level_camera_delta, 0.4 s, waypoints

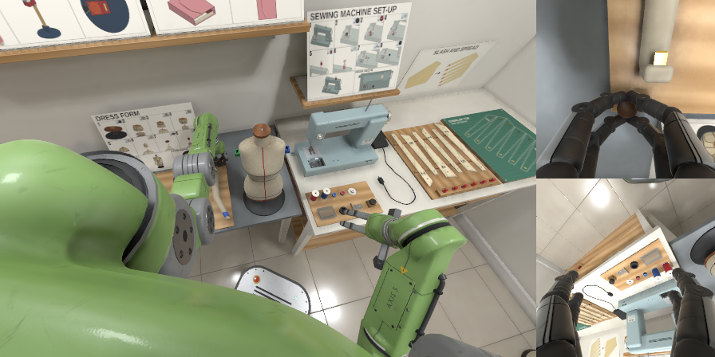R 301 556 170, 15 93 34, -92 0 40, 126, tips 18 -74 147, 18 74 147, -18 74 147, -18 -74 147. L -247 789 582, 0 100 0, -98 0 -22, 0, tips 20 8 145, 18 -6 145, -18 -4 146, -18 8 146. Base. Camera 1585, 0 85 52, 100 0 0

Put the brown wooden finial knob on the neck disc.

R500500500500500500500t500500500i500500500m500500500r500500500 L502500501t499491496i500516492m500518491r500481491 B500500500
